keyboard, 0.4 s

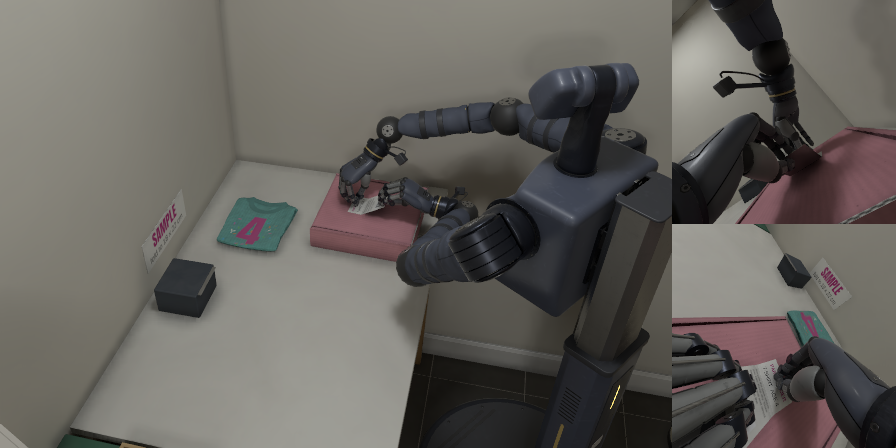R 55 1185 1551, 0 100 0, -91 0 -41, 0, tips 14 44 124, 22 50 125, 4 49 125, -12 51 121, -28 53 109. L 133 1157 1528, -81 51 27, 48 86 -19, 4, tips 15 -35 125, 21 -54 124, 3 -54 125, -12 -49 120, -27 -52 109. Base. Camera 1264, 0 63 77, 100 0 0

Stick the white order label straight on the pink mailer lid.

L> d17 r11 s5 z9 thumb 1 4 0 index 0 -3 0 middle 0 -5 0 ring 0 -10 1 little 0 -9 0
